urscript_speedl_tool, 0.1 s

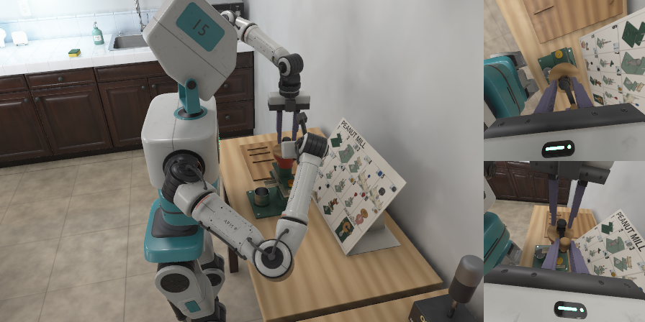R 152 653 1022, -5 57 82, 100 0 6, 24. L 132 656 1106, -1 100 -2, 100 2 4, 39. Base. Camera 924, -2 56 83, 100 3 0

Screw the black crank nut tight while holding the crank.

speedl(in_tool([0.000, 0.000, 0.000, 0.00, 0.00, 0.00]), a=5) # right
rq_move(255) # right
speedl(in_tool([0.000, 0.000, 0.000, -0.01, 0.03, -0.02]), a=5) # left
rq_move(247) # left
set_base([0.000, 0.000, 0.00])
